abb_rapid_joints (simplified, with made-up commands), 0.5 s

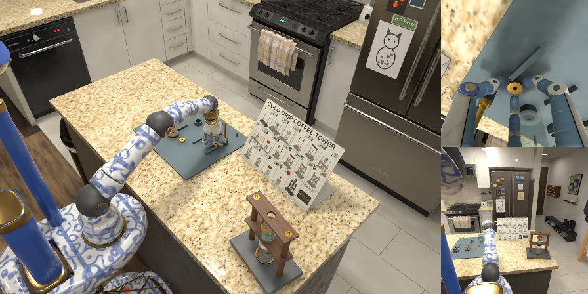R joints -3 59 16 57 -16 58 -83, 699 116 31, 14 2 -99, -20 98 -1, 37, tips 0 -26 147, 23 13 147, -23 13 146. Torso joints 590. Base. Camera -105 -838 1163, 48 55 -68, 75 -66 0
MoveAbsJ [-3.3,58.9,15.6,56.8,-16.4,58.1,-83.0], v10, fine, tool0;
g_MoveTo 36.9;
Set_thumb [0.0,-26.4,146.5];
Set_index [22.9,13.1,146.6];
Set_middle [-23.0,13.4,146.4];
Set_torso [589.6];
Set_base [0.0,0.0,0.0];

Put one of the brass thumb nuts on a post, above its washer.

MoveAbsJ [-3.3,58.8,15.5,57.1,-16.4,57.7,-82.9], v10, fine, tool0;
g_MoveTo 27.3;
Set_thumb [0.0,-21.4,146.5];
Set_index [18.6,10.0,146.7];
Set_middle [-19.0,11.4,146.4];
